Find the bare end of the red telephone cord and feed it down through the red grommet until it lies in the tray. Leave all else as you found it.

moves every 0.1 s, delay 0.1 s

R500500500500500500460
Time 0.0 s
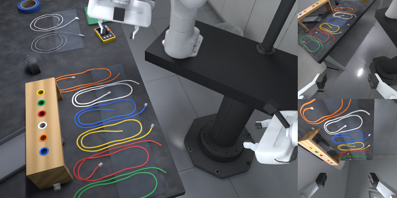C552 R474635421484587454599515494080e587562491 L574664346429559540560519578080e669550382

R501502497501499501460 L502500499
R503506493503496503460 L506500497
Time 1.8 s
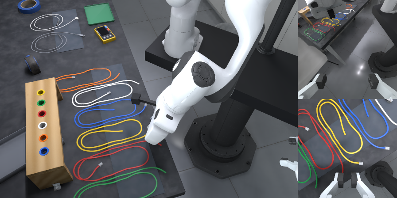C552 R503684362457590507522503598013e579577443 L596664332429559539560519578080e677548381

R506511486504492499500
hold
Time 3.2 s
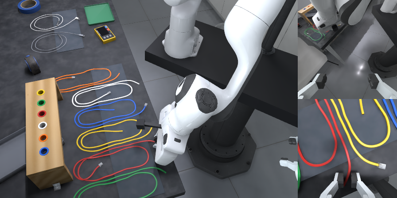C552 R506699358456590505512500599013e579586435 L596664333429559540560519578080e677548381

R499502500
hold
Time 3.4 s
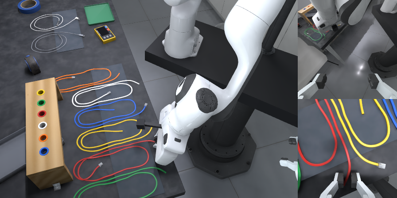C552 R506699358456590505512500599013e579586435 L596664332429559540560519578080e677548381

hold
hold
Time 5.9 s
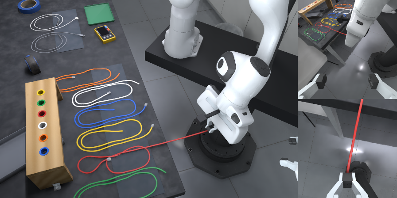C552 R558696370466592480448499585000e588571461 L595664333429559540560519578080e677548381

R524500506501491499500
R512501503501495499500
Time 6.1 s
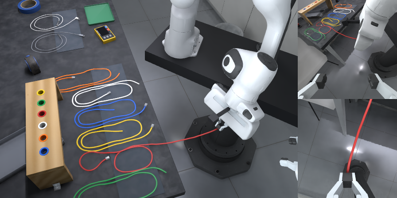C552 R566696372470592477440500580000e588570463 L596664333429559540560519578080e677548381

hold
R501500500
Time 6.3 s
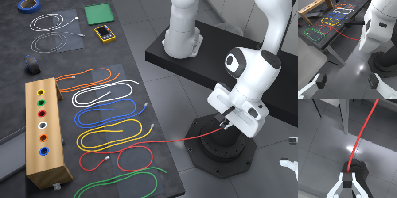C552 R567696372471593477437500578000e587570463 L596664332429559540560519578080e677548381

hold
hold
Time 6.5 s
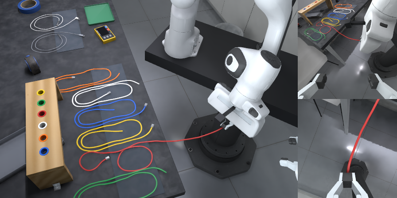C552 R568696372471593477437500578000e587570463 L596664333429559540560519578080e677548381

R498500500
R494503499500501500500
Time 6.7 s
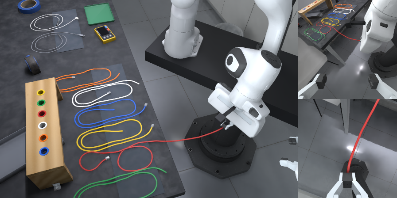C552 R567696372471593477438500578000e587570463 L596664333429559540560519578080e677548381

R487506497499502501500
R476510494499503501500
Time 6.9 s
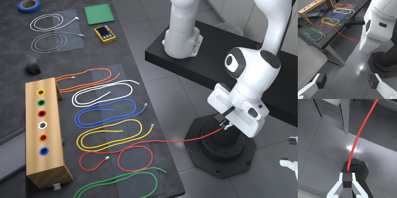C552 R566697372471593477438500578000e587570462 L596664333429559540560519578080e677548381

R467514493500504501500
R460517492500505501500
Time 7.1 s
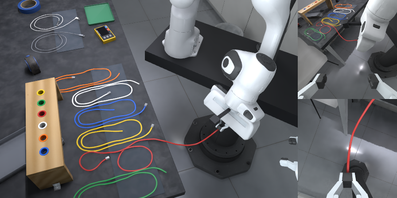C552 R560700370469592477441500580000e587573456 L596664333429559539560519578080e677548381

R460518492499506501500
R460518492499506501500
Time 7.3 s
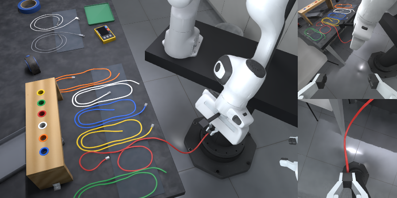C552 R551704368467592478444499583000e585576450 L596664333429559539560519578080e677548381

R463516492499505501500
R471512494499504501500
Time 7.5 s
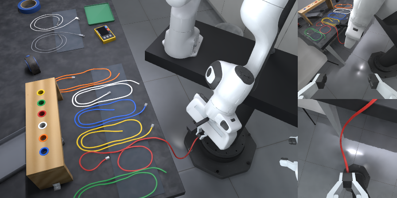C552 R544707367465592479447499585000e584578447 L596664333429559539560519578080e677548381

R481508496499502501516
R491504498
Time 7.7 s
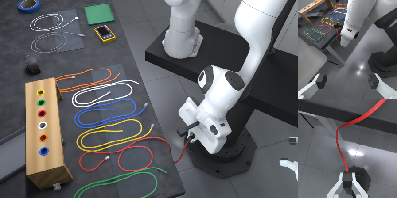C552 R536710365464591480450499587000e581581441 L596664333429559539560519578080e677548381

R497502500500500500500
hold
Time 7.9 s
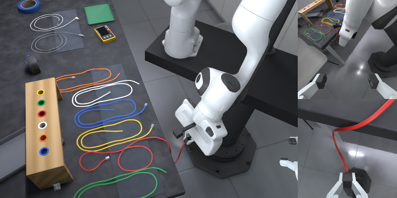C552 R535711365464591480450499587007e581582440 L595664332429559540560519578080e677548381

hold
hold
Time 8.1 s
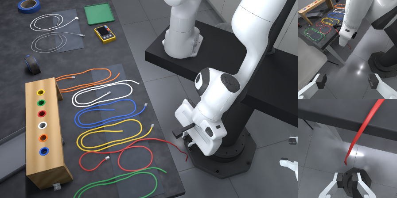C552 R535711365464591480450499587016e581581440 L596664332429559540560519578080e677548381

R499498500500501500524
R496492499500504501500
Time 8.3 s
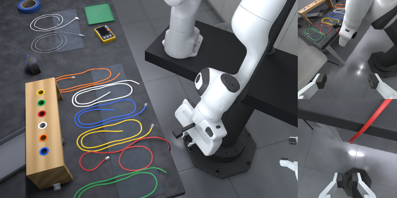C552 R535711365464591480450499587026e581581441 L596664332429559540560519578080e677548381

R491485498499508502500
R487477496498512503500
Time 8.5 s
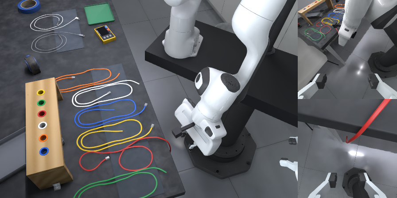C552 R534708364462590481454499589040e582581443 L596664333429559540560519578080e677548381

R484472496498515503500
R488478497499511503500
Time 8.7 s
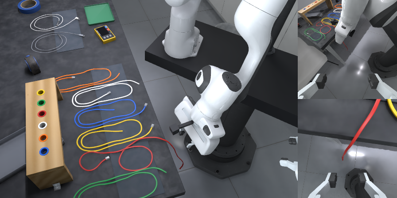C552 R530703364458589484463500593040e585580446 L596664332429559540560519578080e677548381

R493488498499506502500
R497496499
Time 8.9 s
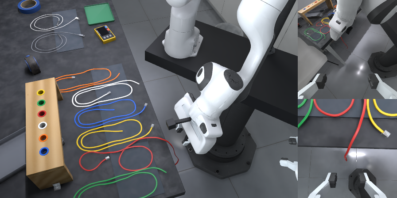C552 R528699363456589486470500595040e586580447 L596664333429559540560519578080e677548381

hold
hold
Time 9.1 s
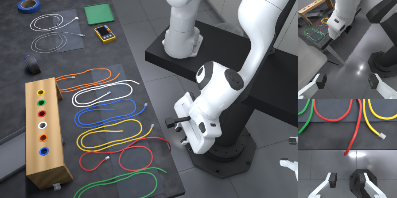C552 R528698363455588486471500596040e586580448 L596664333429559540560519578080e677548381

hold
hold
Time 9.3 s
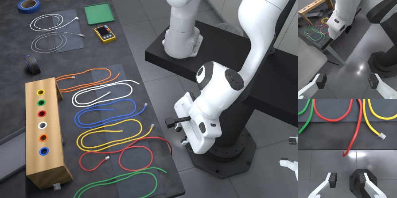C552 R528698363455588486471500596040e587580448 L596664333429559540560519578080e677548381

hold
hold
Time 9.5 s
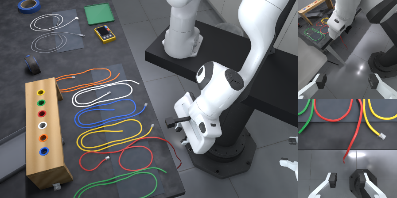C552 R528698363455588486471500596040e587580448 L596664333429559540560519578080e677548381

hold
hold
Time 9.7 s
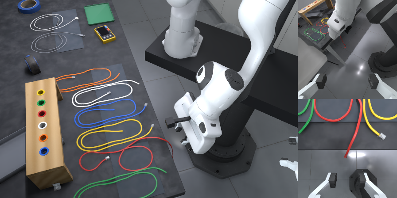C552 R528698363455588486471500596040e587580448 L596664333429559540560519578080e677548381

hold
hold
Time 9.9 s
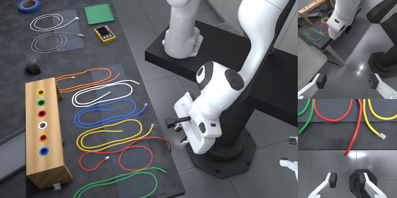C552 R528698363455588486471500596040e587580448 L596664333429559540560519578080e677548381

hold
hold
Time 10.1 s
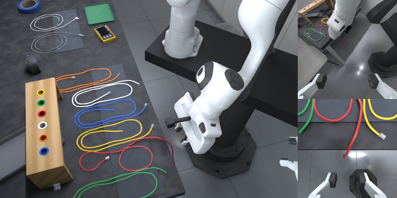C552 R527698363455588486471500596040e587580448 L596664333429559540560519578080e677548381

hold
hold
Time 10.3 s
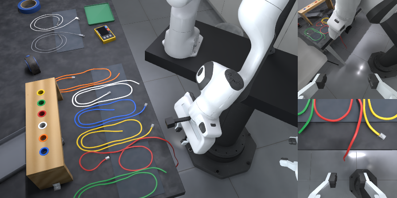C552 R527698363455588486471500596040e587580448 L596664333429559540560519578080e677548381

hold
hold
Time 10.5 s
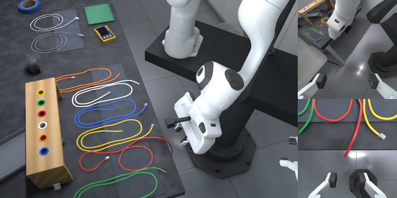C552 R527698363455588486471500596040e587580448 L596664333429559540560519578080e677548381

hold
hold
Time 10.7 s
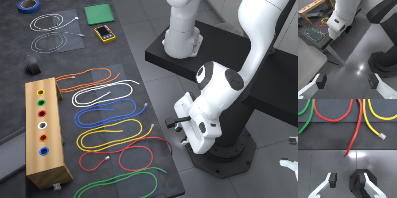C552 R527698363455588486471500596040e587580448 L596664333429559540560519578080e677548381

hold
hold
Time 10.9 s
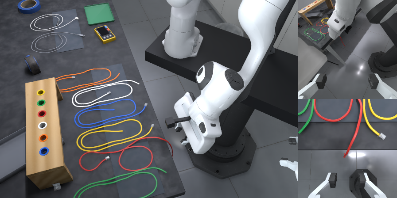C552 R528698363455588486471500596040e587580448 L596664333429559540560519578080e677548381

R497509497501500499494
R492517495501500498500
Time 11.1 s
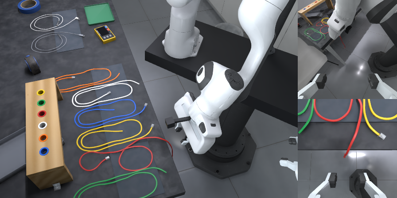C552 R528699363455588486471500596040e586581446 L596664333429559540560519578080e677548381

R485519494501501498500
R482515493500500498500
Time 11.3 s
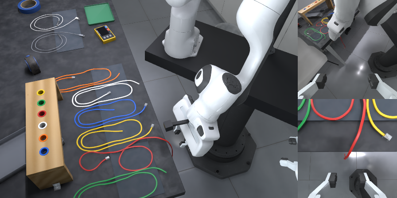C552 R526702362456589487471500596040e585582444 L596664332429559540560519578080e677548381

R484509494
R488504496
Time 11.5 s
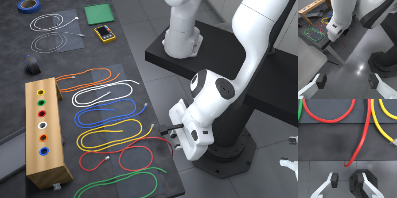C552 R521706360457590488472500596034e581584438 L596664332429559540560519578080e677548381

R494501498e492498495
hold
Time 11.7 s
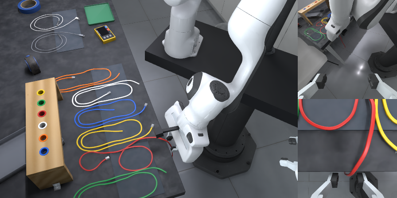C552 R519707359457590487471500596034e579584437 L596664333429559540560519578080e677548381

hold
R502500501500500500466
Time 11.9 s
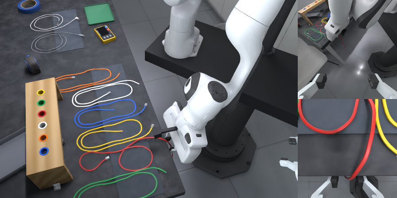C552 R518706359458590487472500596034e579584437 L595664332429559540560519578080e677548381

hold
R500500500
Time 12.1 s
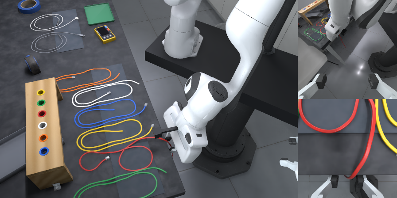C552 R519706359458590487472500596034e579584437 L595664332429559540560519578080e677548381

hold
hold
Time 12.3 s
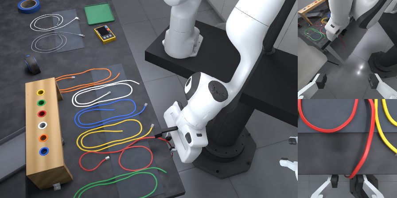C552 R519706359458590487472500596023e579584437 L596664332429559540560519578080e677548381

hold
hold
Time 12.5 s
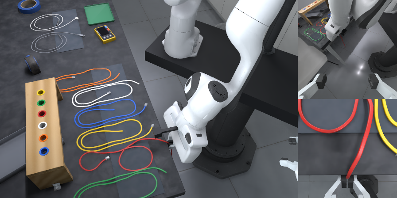C552 R519706359458590487472500596000e579584437 L596664333429559540560519578080e677548381

hold
hold
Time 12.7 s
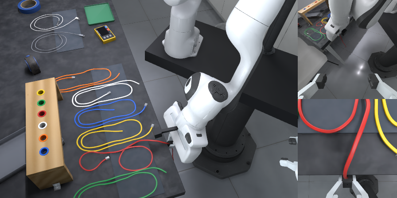C552 R519706359458590487472500596000e579584437 L596664333429559540560519578080e677548381

hold
hold
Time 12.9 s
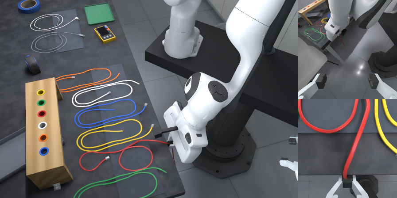C552 R519706359458590487472500596000e579584437 L596664333429559540560519578080e677548381

hold
hold
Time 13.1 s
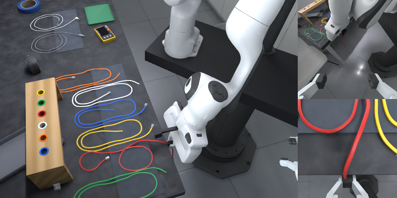C552 R519706359458590487472500596000e579584437 L596664333429559540560519578080e677548381

hold
hold
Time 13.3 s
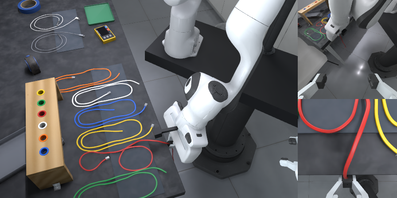C552 R519706359458590487472500596000e579584437 L596664332429559540560519578080e677548381

hold
hold
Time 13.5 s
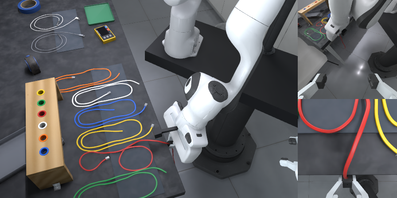C552 R519706359458590487472500596000e579584437 L596664333429559540560519578080e677548381

hold
hold
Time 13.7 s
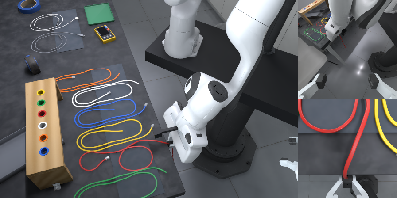C552 R519706359458590487472500596000e579584437 L596664333429559540560519578080e677548381

hold
hold
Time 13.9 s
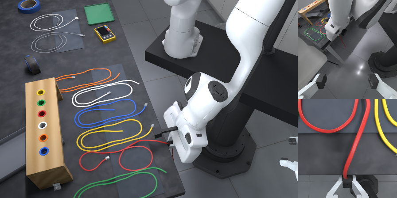C552 R519706359458590487472500596000e579584437 L596664333429559540560519578080e677548381

hold
hold
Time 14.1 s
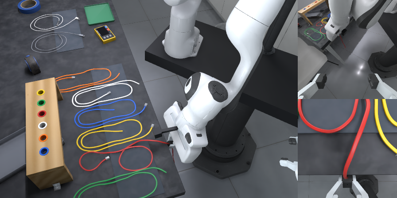C552 R519706359458590487472500596000e579584437 L596664333429559540560519578080e677548381

hold
hold
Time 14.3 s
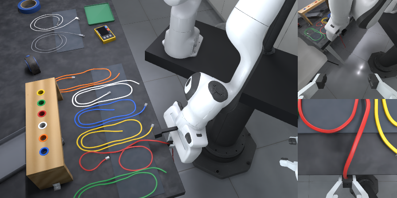C552 R519706359458590487472500596000e579584437 L596664333429559540560519578080e677548381

hold
R500497500500499500500
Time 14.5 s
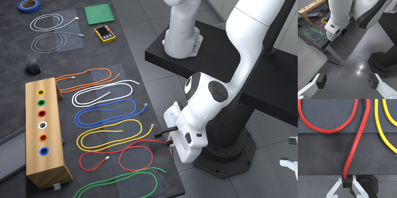C552 R519706359458590487472500596000e579584437 L596664333429559540560519578080e677548381

R500492500500498500500
R500485500500497500500
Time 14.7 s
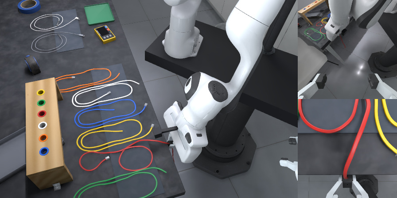C552 R519705359458590487471500596000e579583438 L596664332429559540560519578080e677548381

R499480500500496500500
R498473500500494500500
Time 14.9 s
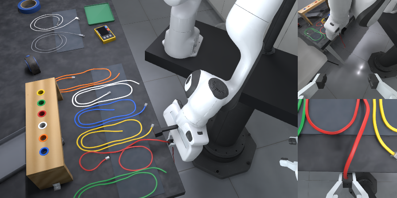C552 R519703359458590486469500595000e578581439 L596664332429559540560519578080e677548381

R497466500500493500500
R494459501500492500500
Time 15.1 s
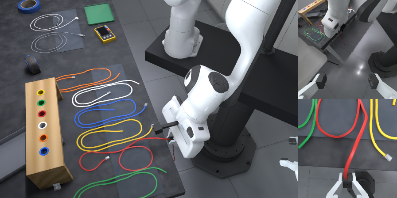C552 R518695359459590483463500593000e576574444 L596664332429559540560519578080e677548381

R492454501500491501500
R491450501500491501500
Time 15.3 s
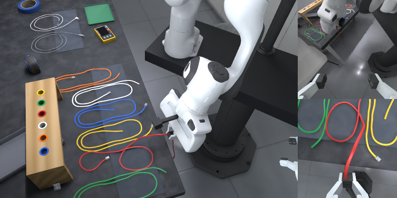C552 R517685359460590480457500590000e574568450 L596664332429559540560519578080e677548381

R490448502500491500500
R488448502500491500500
